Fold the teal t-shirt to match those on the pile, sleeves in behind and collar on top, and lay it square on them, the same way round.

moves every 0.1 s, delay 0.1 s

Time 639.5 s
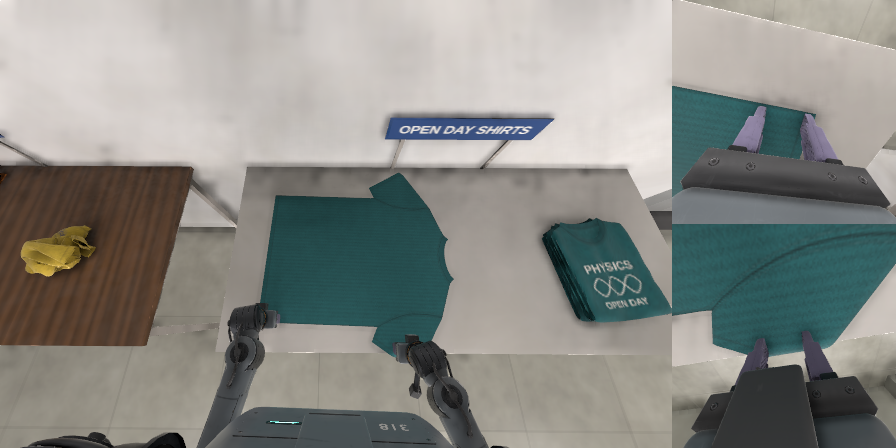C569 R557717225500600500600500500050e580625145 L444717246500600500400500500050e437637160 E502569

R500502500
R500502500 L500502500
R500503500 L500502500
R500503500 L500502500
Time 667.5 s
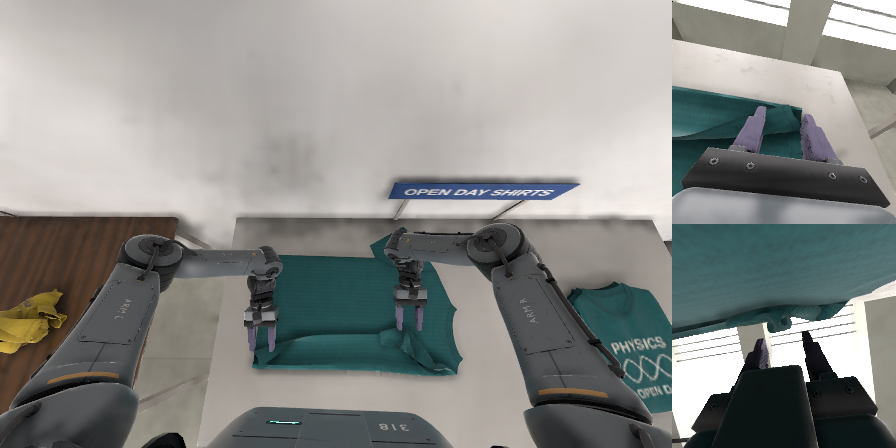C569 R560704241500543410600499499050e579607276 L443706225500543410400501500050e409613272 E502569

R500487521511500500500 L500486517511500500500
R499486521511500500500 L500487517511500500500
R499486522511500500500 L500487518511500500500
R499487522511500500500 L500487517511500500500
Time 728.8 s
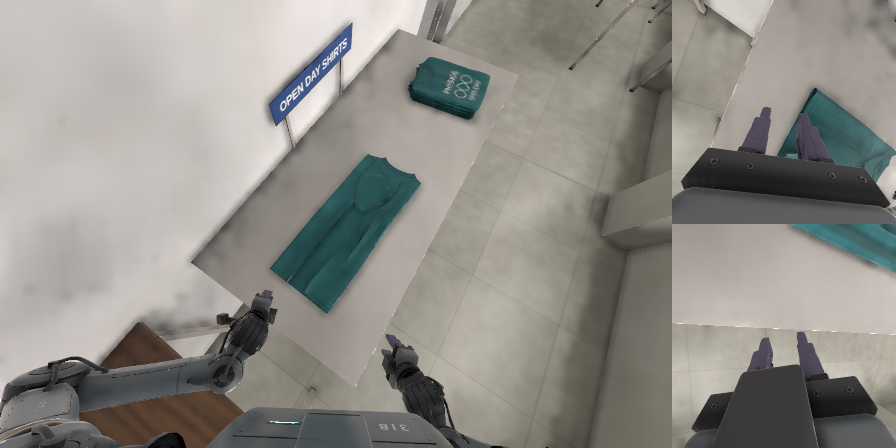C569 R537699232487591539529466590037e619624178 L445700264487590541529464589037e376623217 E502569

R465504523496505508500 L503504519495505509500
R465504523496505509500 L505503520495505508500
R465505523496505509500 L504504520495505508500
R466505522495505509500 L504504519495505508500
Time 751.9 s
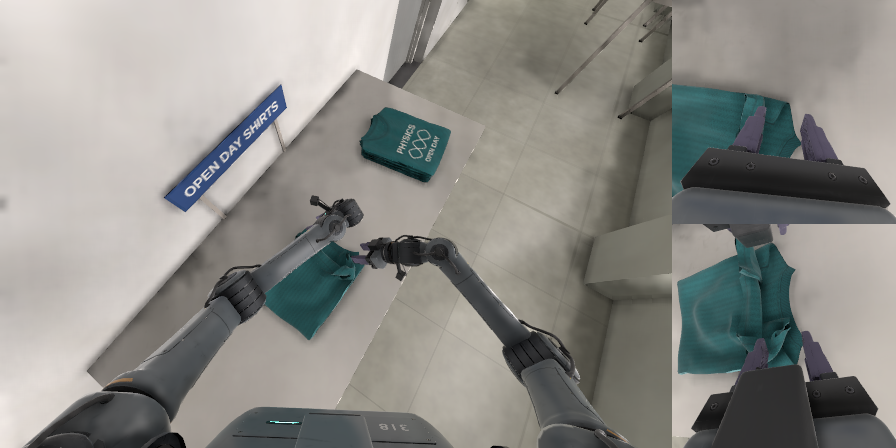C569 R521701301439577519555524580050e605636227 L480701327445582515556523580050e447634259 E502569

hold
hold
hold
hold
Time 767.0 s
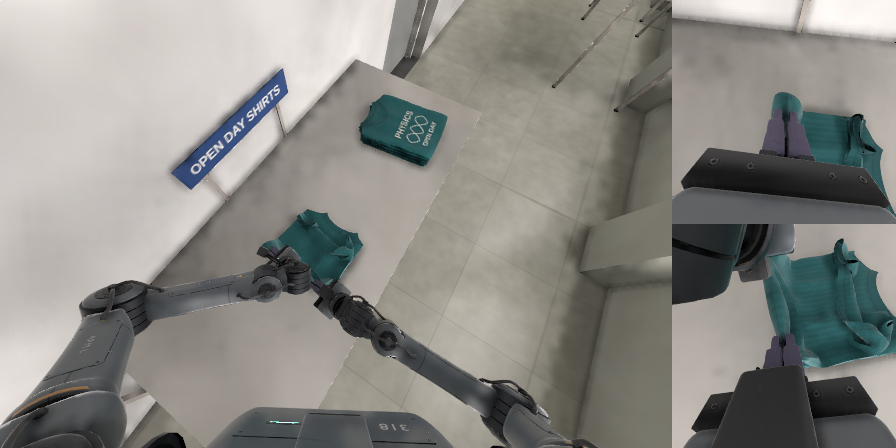C569 R485692273445570545563500578007e592646201 L447691301447568551568499573008e393624251 E502569

R511480517501499502500 L511479517501501501500
R511480517501499502500 L512479517501502502500
R511479517501499502500 L511479517
R511478517501499502500 L511479518501501501500
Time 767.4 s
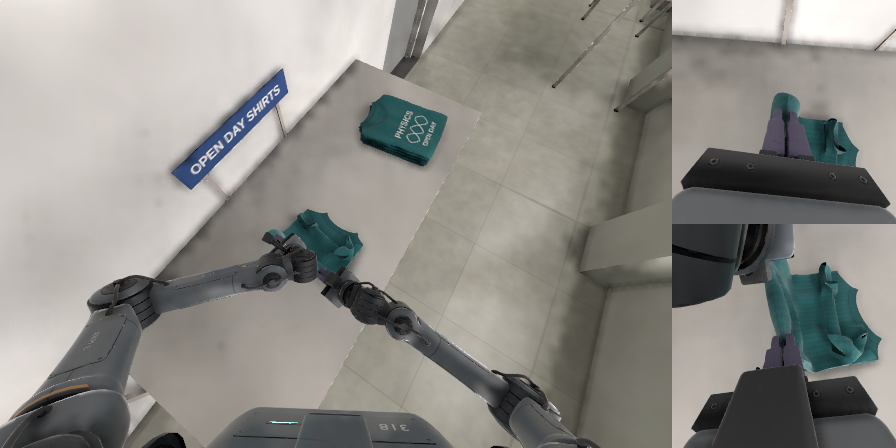C569 R489682281442568546562500579007e596644205 L452682308446566553570500571008e396624254 E502569

R511479516502499501500 L511479517502502501500
R510479517502499501500e509494516 L510478517502502502500
R509478516501499502500 L510478516501502501500
R510478516501500503500 L510478517501503501500
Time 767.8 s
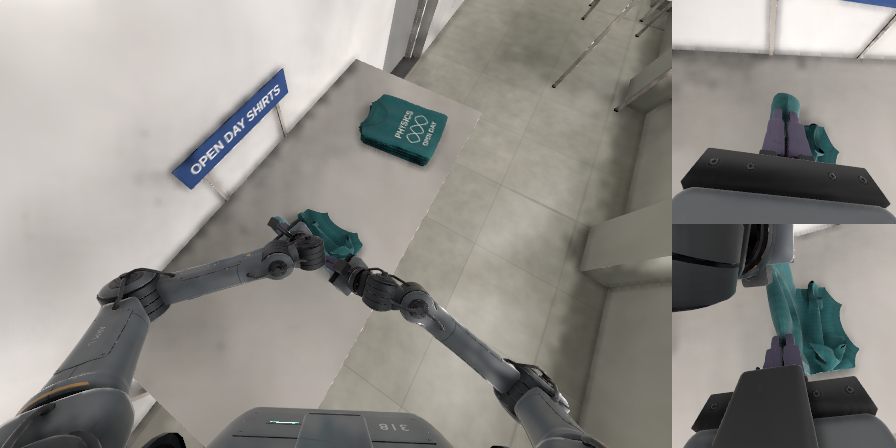C569 R495671289440565547561499579007e600642213 L457671317447564555572500570008e401624258 E502569

R510478515501501503500 L510478516502503501500e506494511
R510478515502501502500 L510477516502503501500e507494512
R509477517502500502500 L509477517501503501500e507496510
R509477517502500502500 L509477517501503501500
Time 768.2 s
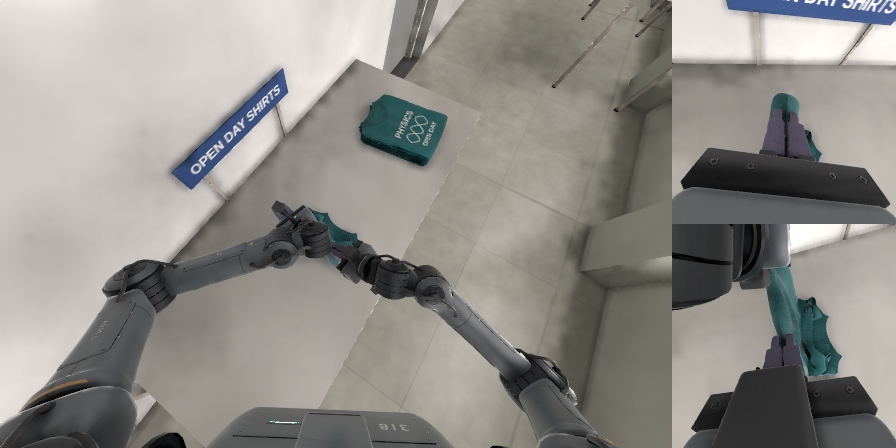C569 R499661296438561549561500579007e603639218 L461660324449562559575499566008e404621262 E502569

R509476517502501502500 L510477517501503501500
R509477516501501502500 L509477517501503501500
R509478516501500502500 L509477517502503501500
R508477516502500503500 L509477518502503501500
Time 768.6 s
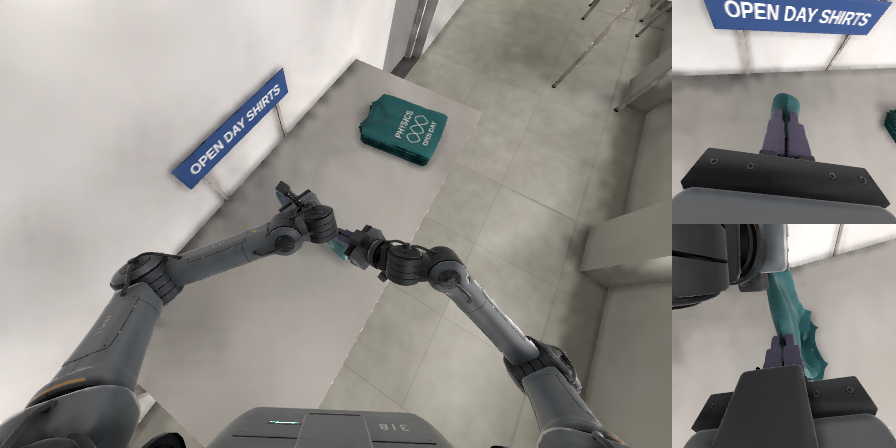C569 R503651304436558551562500578007e605636225 L466650332451561562578499563008e408620266 E502569

R508477516 L509478518501503501500
R508478516501501502500 L509478517501503502500
R508478517502501502500 L508477518502503501500
R507479515502500502500 L508478517501503501500
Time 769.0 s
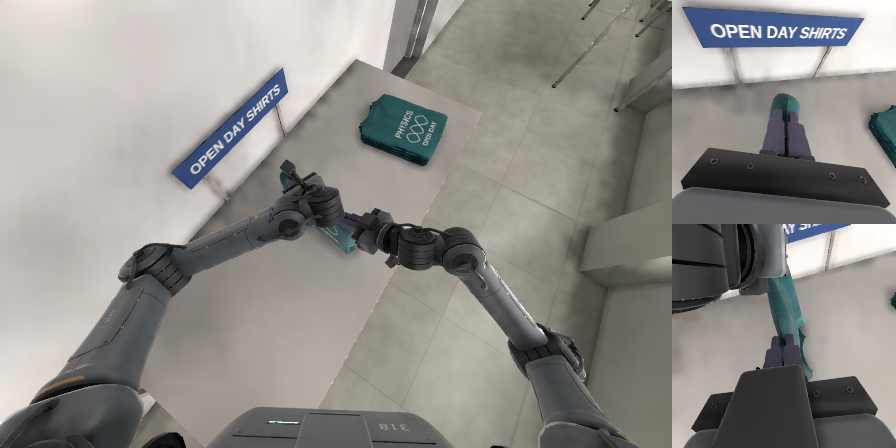C569 R506642310435555553563500578007e606634230 L469641339452559565580499560008e412618269 E502569

R507479515502500503500 L508479517501503501500
R507479516502501503500 L508480518502503501500
R505480516502501503500 L507481519502504501500
R502480517503501503500 L505480520502505501500
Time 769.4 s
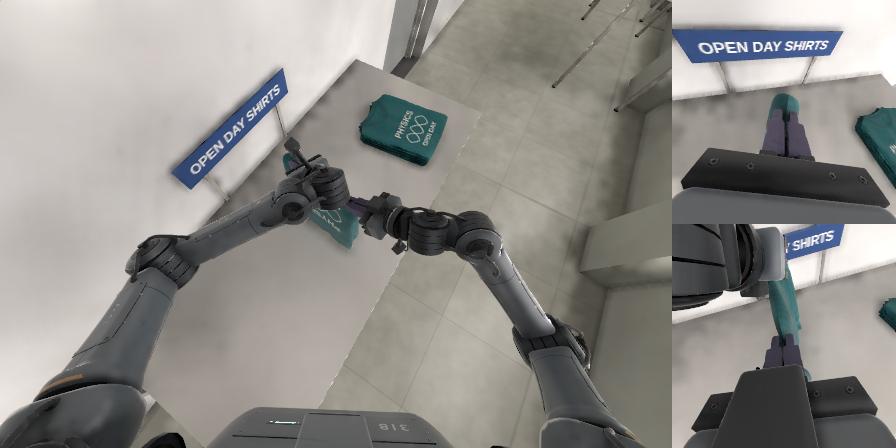C569 R509632317433551555563500577007e607631235 L473632346454557568583499556008e416616273 E502569

R499481518504502504500 L502481521502505502500
R497481519504502504500 L499481523503505502500
R495482521503502504500 L497482524503506501500
R493481523504502504500 L495482526503506501500
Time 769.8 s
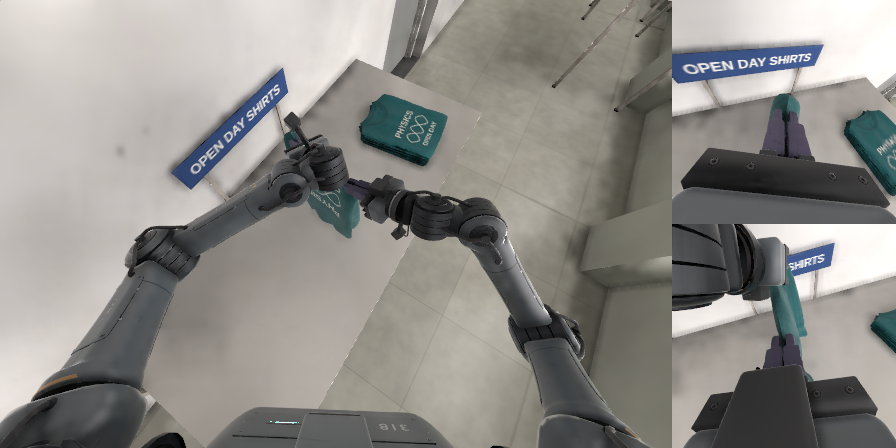C569 R508623327432543559566500575007e604630242 L473622358459553574587499549008e417611277 E502569

R491482524504501504500 L493482527503505501500
R489483524503501504500 L492483528502505501500
R488483525503502504500 L491483529502505501500
R486483525504502504500 L490483529503505501500
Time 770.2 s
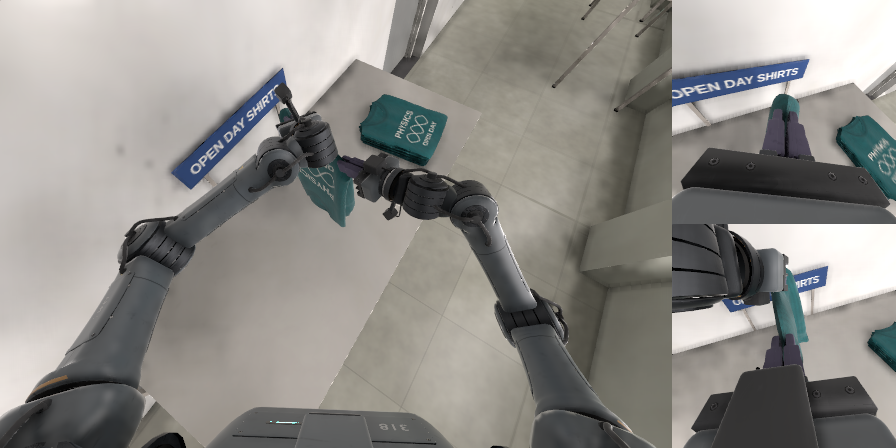C569 R504616336431537562567500574007e599629247 L470616369463551578590499543008e416608278 E502569

R485483525504502504500 L489483529503505502500
R486485523503502504500 L490484528503505502500
R492491514502501503500 L494491517
R498497504
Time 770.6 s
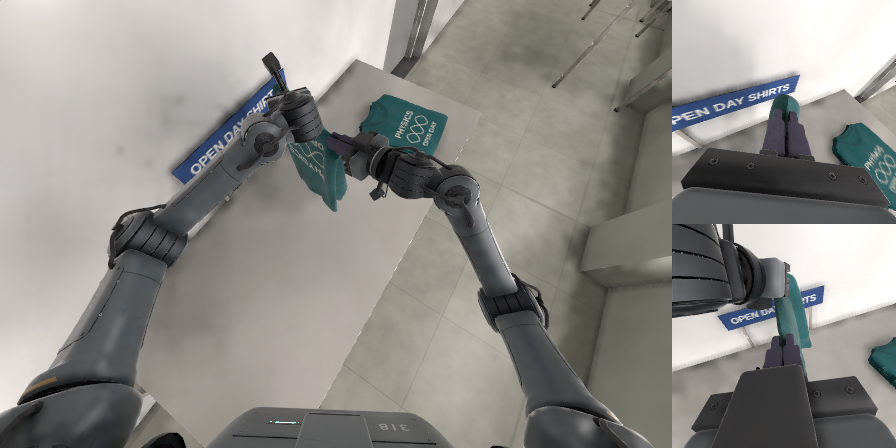C569 R497609347431530566569500573007e591629254 L466608381467547582593500537008e415603281 E502569

L501501499500501500500
hold
hold
hold
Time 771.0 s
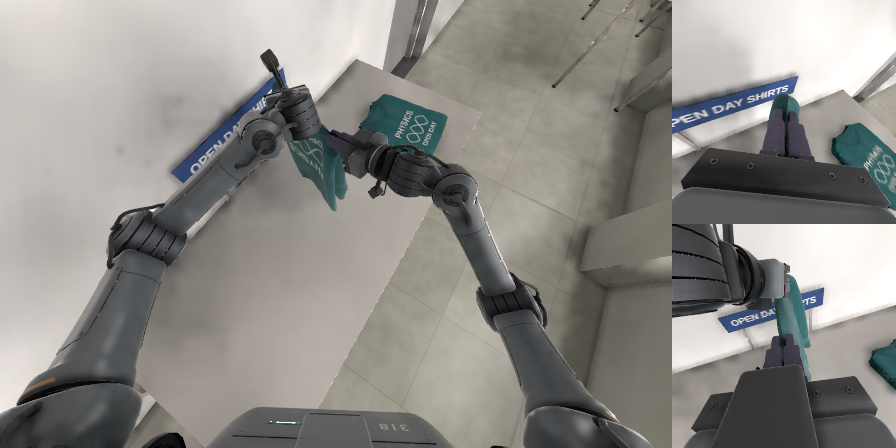C569 R497609347430529566569500573007e590629254 L466608381468547582593500536008e415603281 E502569

hold
hold
hold
hold
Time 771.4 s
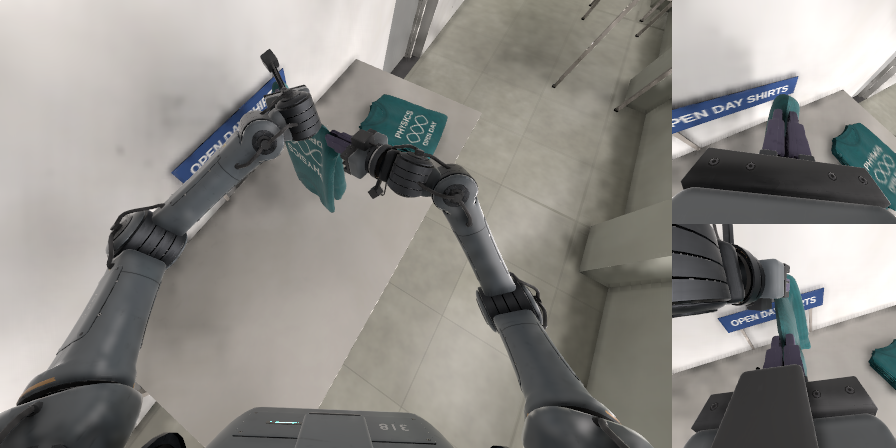C569 R497609347430529566569500573007e590629254 L466608381468547582593500536008e415603281 E502569

hold
hold
hold
hold
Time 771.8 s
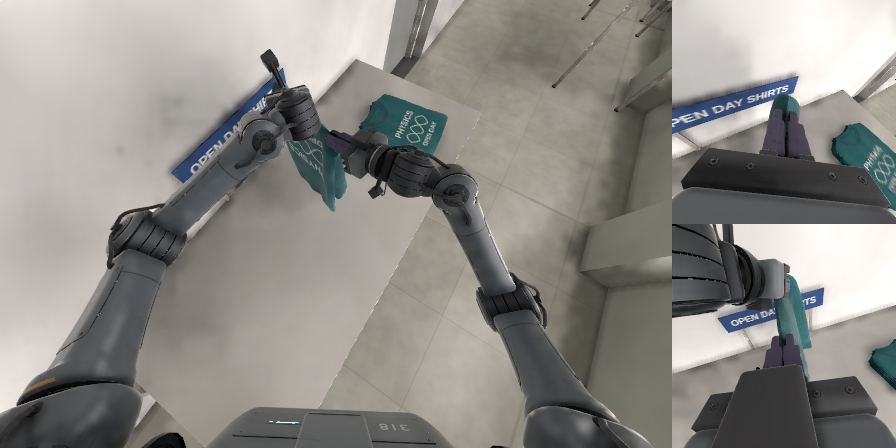C569 R497609347430529566569500573007e590629254 L466608381468547582593500536008e415603281 E502569

hold
hold
hold
hold
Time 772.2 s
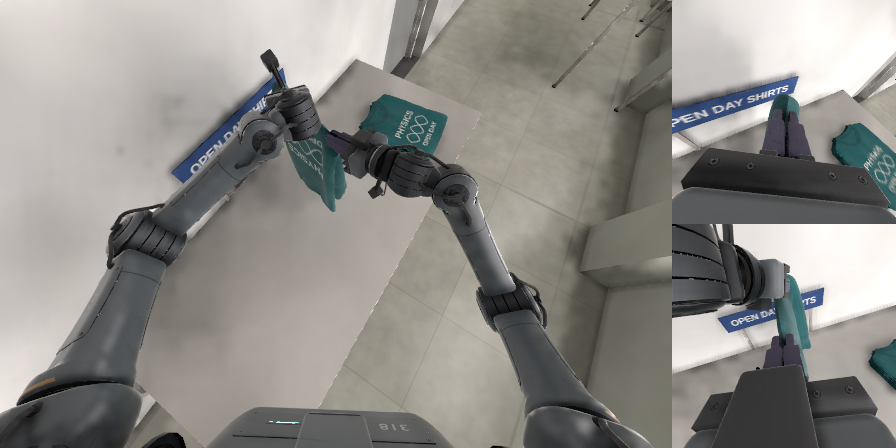C569 R497609347430529566569500573007e590629254 L466608381468547582593500536008e415603281 E502569

hold
hold
hold
hold
hold
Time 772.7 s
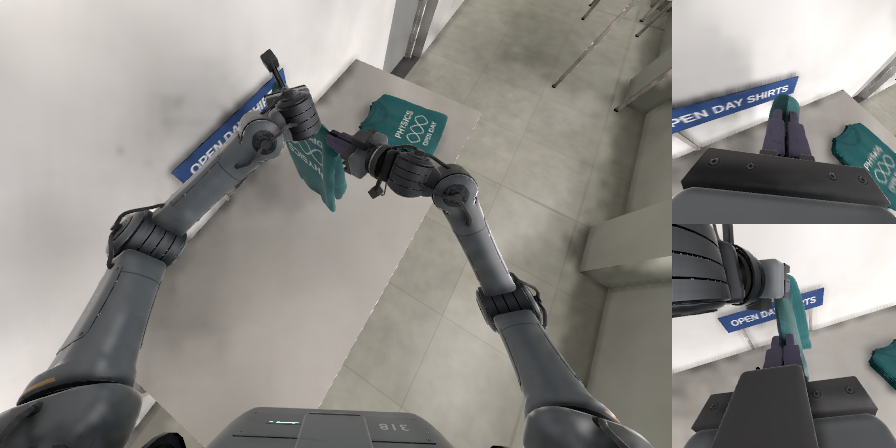C569 R497609347430529566569500573007e590629254 L466608381468547582593500536008e415603281 E502569

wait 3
B501502497
B504508489
B507515479
B510522469
B513528459
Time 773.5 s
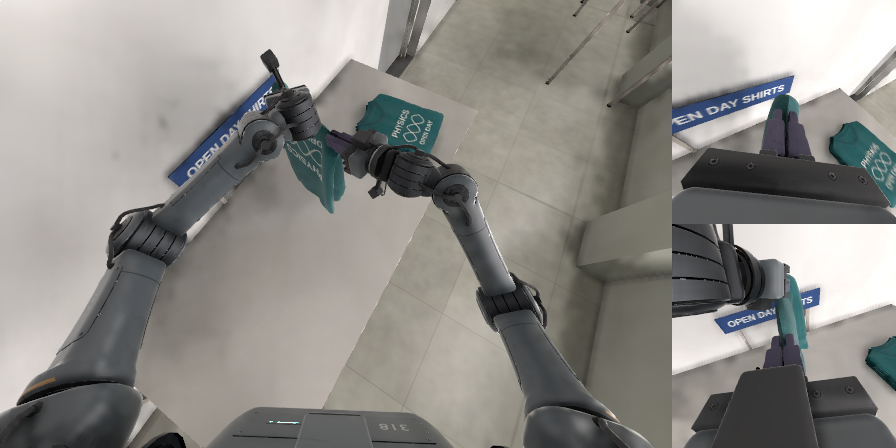C569 R497609347430529566569500573007e590629254 L466609381468547582593500536008e415603283 E502569

B516534451
B518539444
B521544437
B523547432
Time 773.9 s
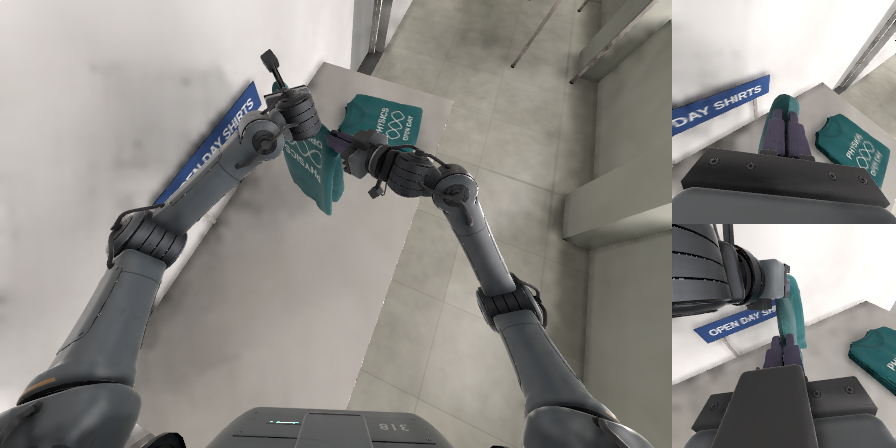C569 R497609347430529566569500573007e589629253 L466609381468547582593500536008e415603284 E502569

B525549428
B526551425
B527553423
B527553422
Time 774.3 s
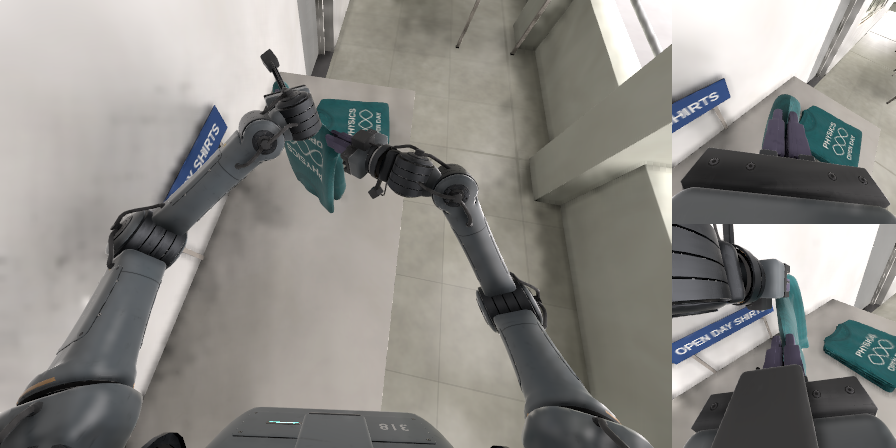C569 R497609347430529566569500573007e589629253 L466609381468547582593500536008e415603285 E502569

B526552424
B525551426
B524549429
B522545434
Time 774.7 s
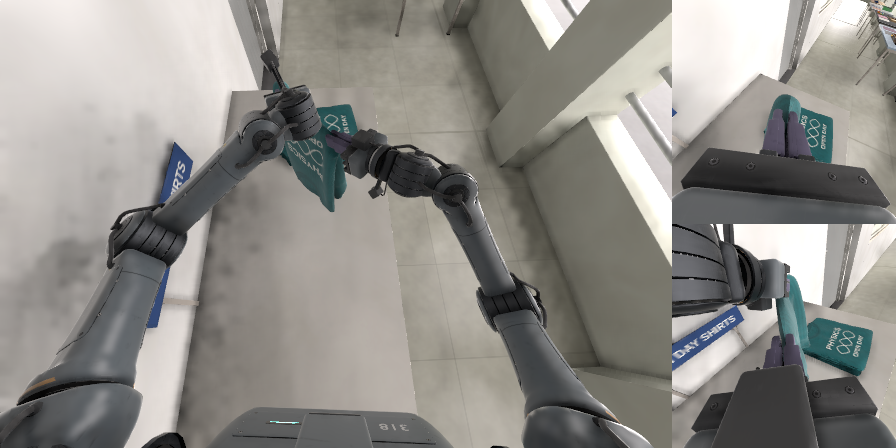C569 R497609347430529566569500573007e590629254 L466609381468547582593500536008e415603281 E502569

B520541440
B518537447
B515531455
B512525463
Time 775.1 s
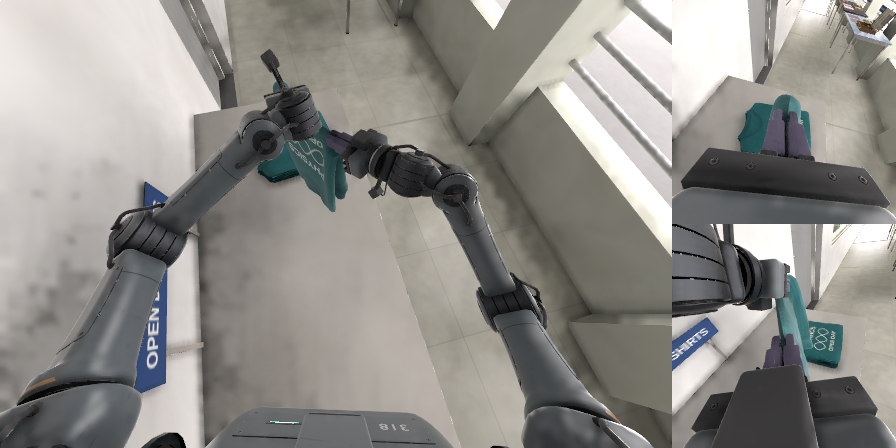C569 R497609347430529566569500573007e590629254 L466608381468547582593500536008e415603283 E502569

B504517473
B498510483
B497504492
hold
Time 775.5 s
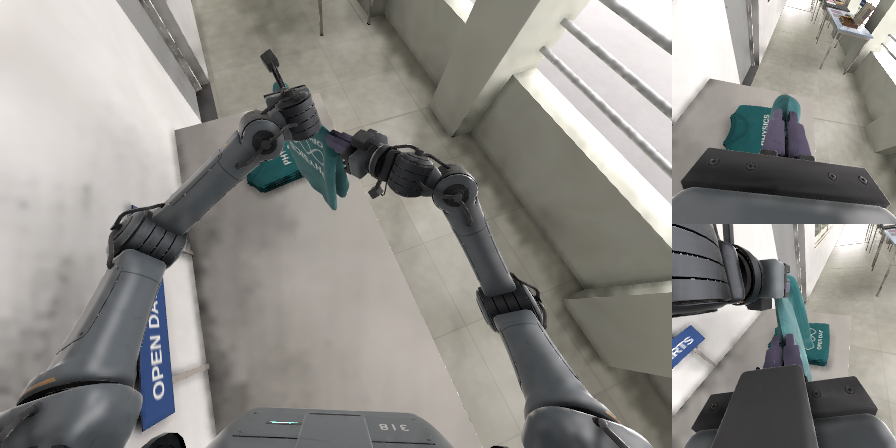C569 R497609347430529566569500573007e591629254 L466609381468547582593500536008e415603281 E502569

hold
hold
hold
hold
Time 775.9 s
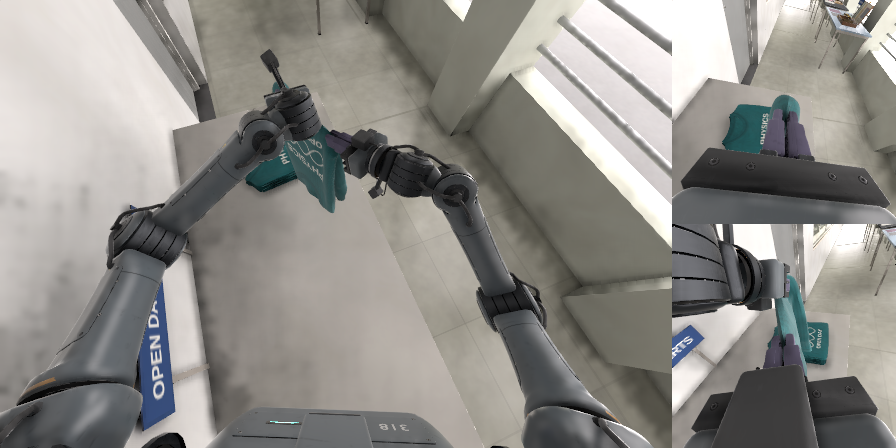C569 R497609347430529566569500573007e590629254 L466608381468547582593500536008e415603281 E502569

hold
R500500500
hold
hold
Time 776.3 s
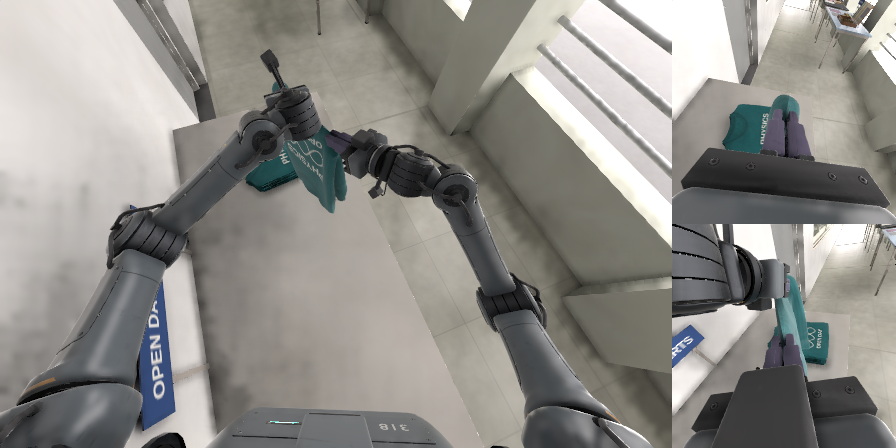C569 R497609347430529566569500573007e590629254 L466608381468547582593500536008e415603281 E502569

hold
hold
hold
hold
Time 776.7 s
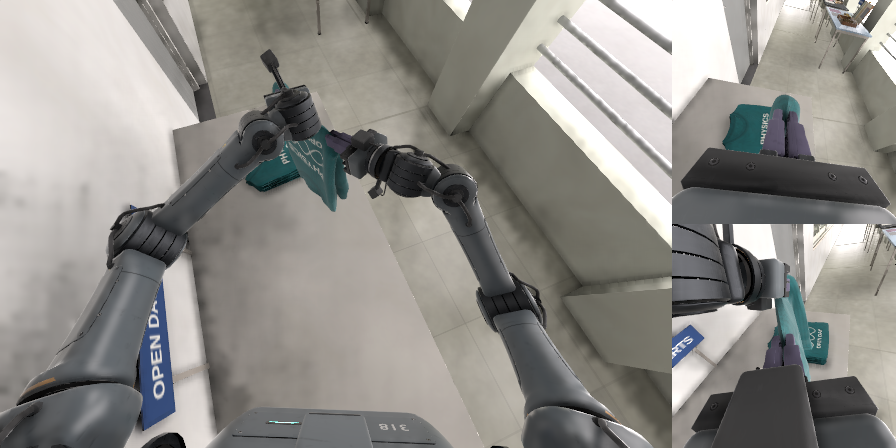C569 R497609347430529566569500573007e590629254 L466609381468547582593500536008e415603281 E502569

hold
hold
hold
hold
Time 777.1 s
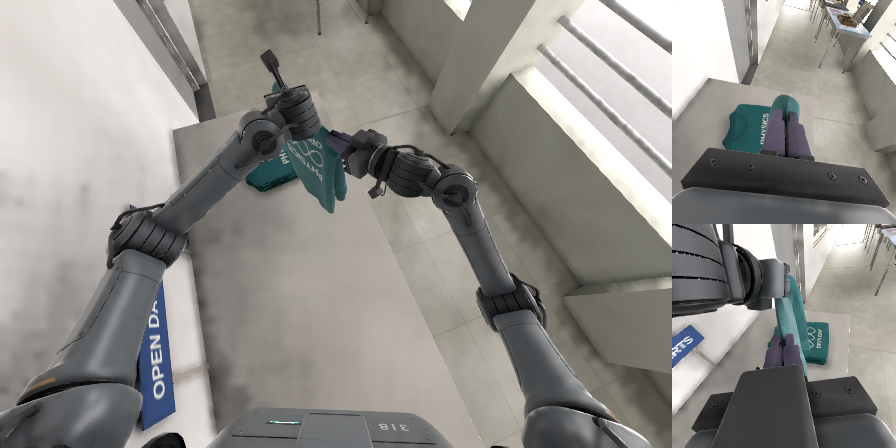C569 R497609347430529566569500573007e590629254 L466608381468547582593500536008e415603281 E502569

hold
hold
hold
hold
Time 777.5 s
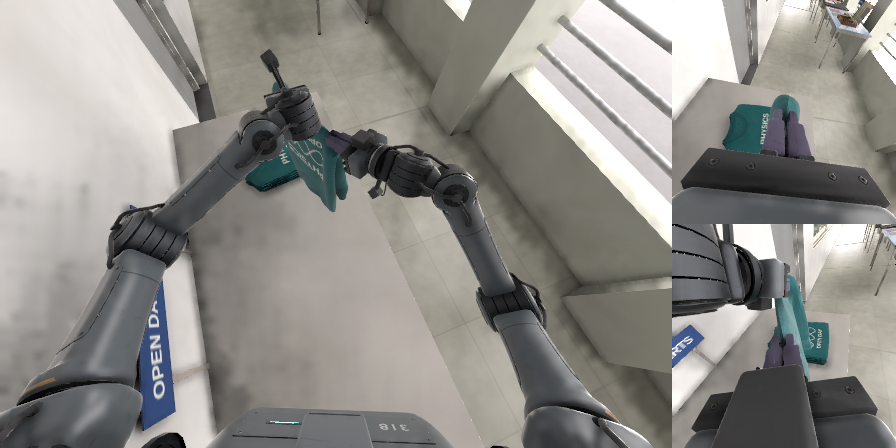C569 R497609347430529566569500573007e590629254 L466608381468547582593500536008e415603281 E502569

hold
R500499500
L500499500
Re500503503 Le501505501
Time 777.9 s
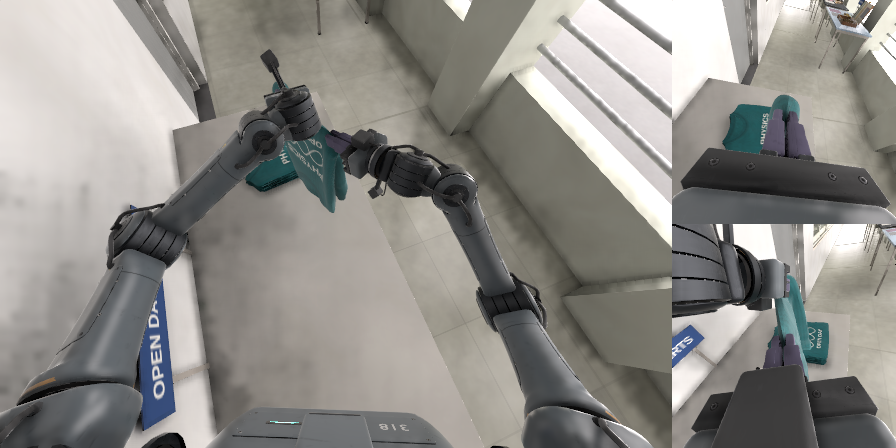C569 R497609347430529566569500573007e590629254 L466608381468547582593500536008e415603281 E502569

hold
Re500505505 Le502508501
Re499506506 Le503509501
Re499507507 Le503511501
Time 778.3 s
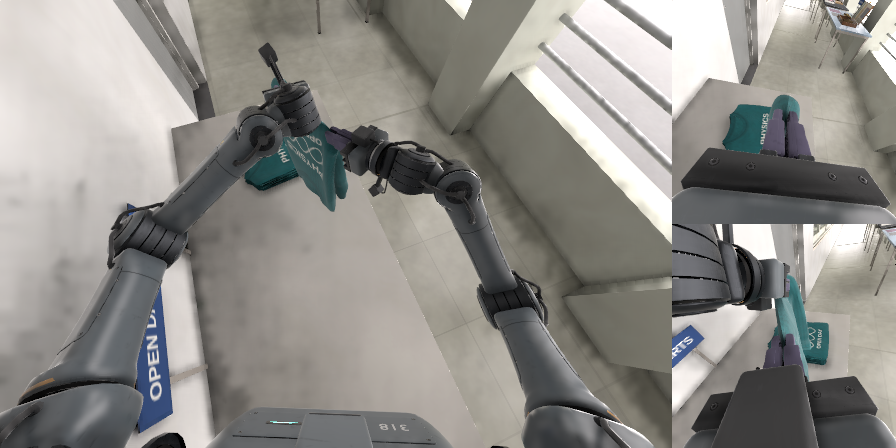C569 R497605347430529566569500573007e590627256 L466605381468547582593500536008e416603281 E502569

Re499506507 Le503510502
Re499507507 Le503512502
Re499507508 Le504513502
R500499500e499507509 Le505513502
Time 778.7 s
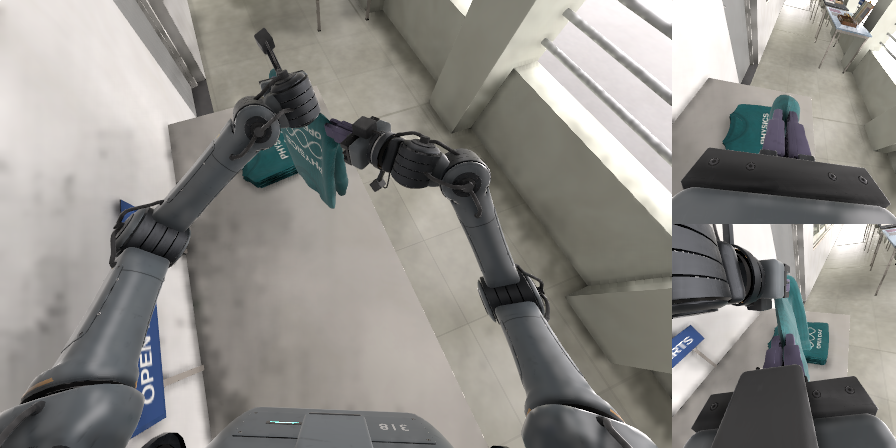C569 R497599347430529566569500573007e590624260 L466598381468547582593500536008e418602282 E502569

Re498508510 Le505514503
Re498508510 Le505514503
Re499508511 Le506515503
Re498508511 Le506515504
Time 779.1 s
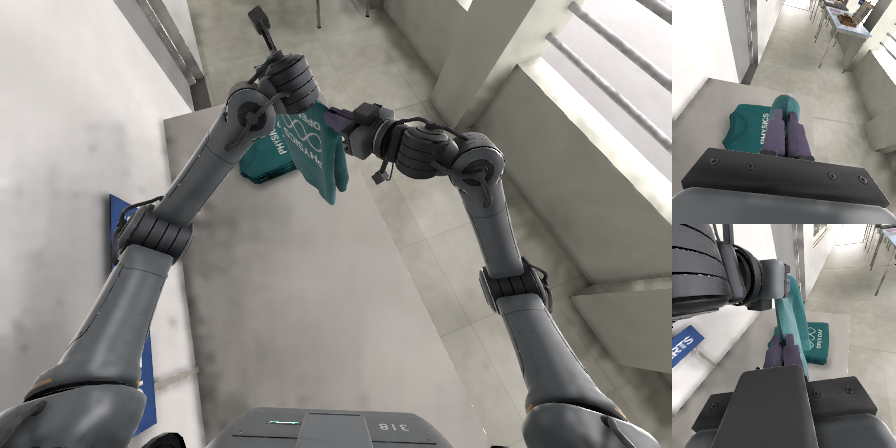C569 R497592347430529566569500573007e589620263 L466591381468547582593500536008e419600283 E502569

Re498508511 Le507515504
Re498507511 Le507515504
Re498507511 Le506514504
Re497506511 Le506513504
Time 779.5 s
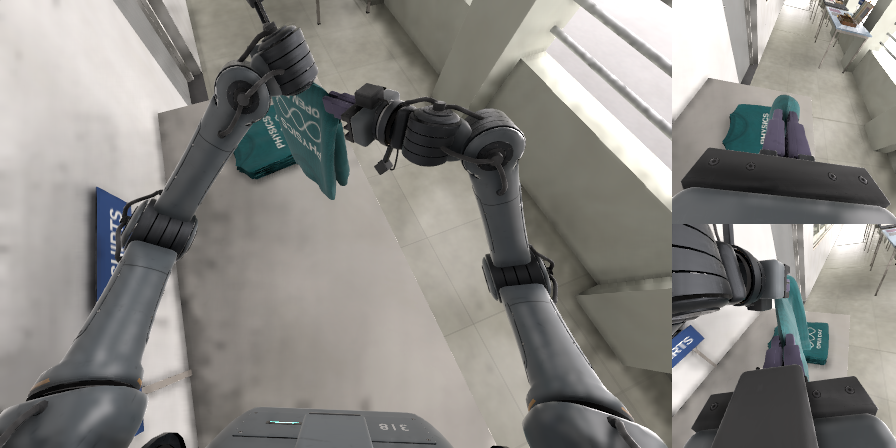C569 R497582347430529566569500573007e588614269 L466581381468547582593500536008e423598285 E502569

Re497506510 Le506513504
Re498506510 Le506513504
Re498505510 L500499500e507512504
Re498505510 Le507511504
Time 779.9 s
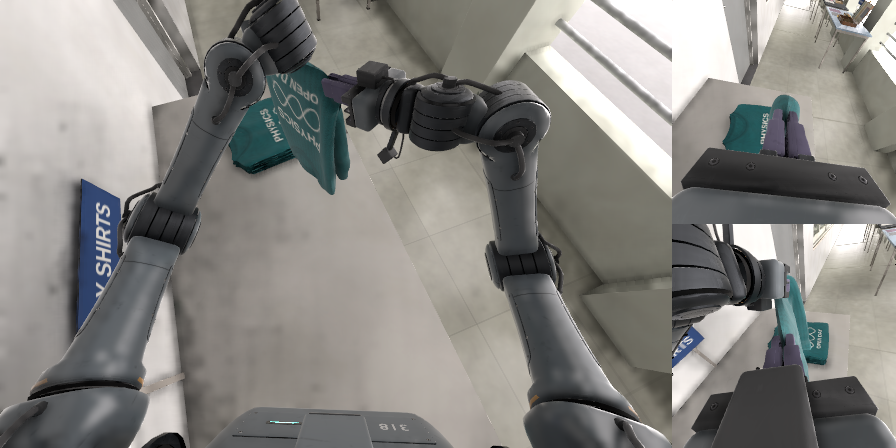C569 R497573347430529566569500573007e587608274 L466572381468547582593500536008e426595287 E502569

Re497505509 Le506511504
Re497504509 Le506510504
Re498504509 Le506510504
R501500500e498504509 Le506510504
